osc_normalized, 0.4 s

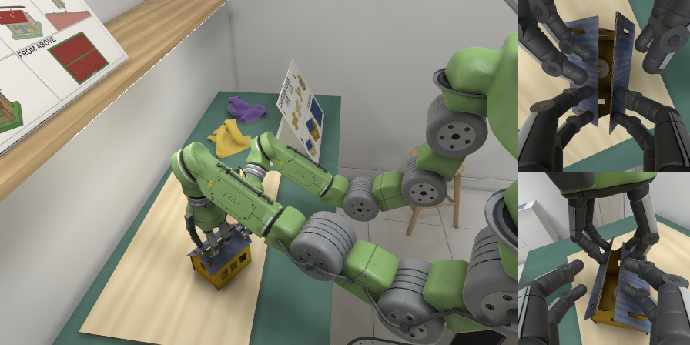R 574 -52 146, 21 88 -43, 94 -30 -15, 48, tips 18 -32 147, 18 32 147, -18 32 146, -18 -31 146. L 612 0 138, 0 0 -100, -87 50 0, 26, tips 18 22 147, 18 -21 147, -18 -21 147, -18 22 147. Base. Camera 330 525 816, 21 -76 -62, -97 -22 -5

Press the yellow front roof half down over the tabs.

[0.000, 0.000, 0.000, 0.000, 0.000, 0.000, 0.23, 0.000, 0.000, 0.000, 0.000, 0.000, 0.000, 0.000, 0.006, 0.005, 0.000, 0.000, 0.000, 0.047, -0.029, -0.062, 0.000, 0.000, 0.000, 0.60, 0.006, -0.003, 0.000, 0.000, 0.000, 0.000, 0.000, 0.000, 0.000, 0.000, -0.007, 0.000, 0.000, 0.000, 0.000]
